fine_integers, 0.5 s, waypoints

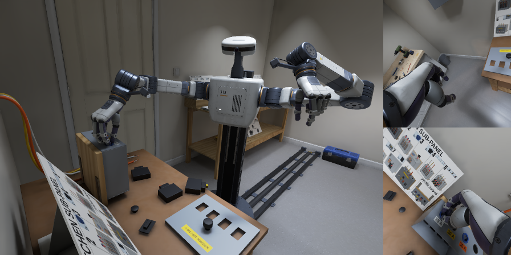R 758 -258 231, 3 0 -100, 99 -10 3, 5, tips 15 36 125, 23 55 125, 6 56 125, -10 40 66, -22 39 60. L 496 330 340, 0 0 -100, -87 -50 0, 26, tips 15 -19 125, 15 -75 125, 6 -43 74, -10 -40 66, -22 -39 59. Base. Camera 1196 251 497, -86 -39 -32, -43 90 4
75770,-25762,23139,23191,20917,315,482,1487,3597,12472,2338,5511,12501,597,5645,12483,-975,4037,6568,-2150,3895,5967,49627,33032,34022,-27188,15684,-49,2555,1483,-1861,12461,1523,-7482,12520,607,-4349,7406,-1029,-3963,6578,-2189,-3930,5913,0,0,0

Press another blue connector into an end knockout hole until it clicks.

75724,-25797,22814,23314,21038,5,4856,1489,965,12328,2447,8420,12476,645,8099,12472,-976,4037,6576,-2130,3897,5975,49961,32981,33909,-27201,15688,2,2581,1505,-1842,12459,1518,-7464,12517,582,-4383,7375,-1033,-3973,6588,-2165,-3921,5909,-4,-4,-4
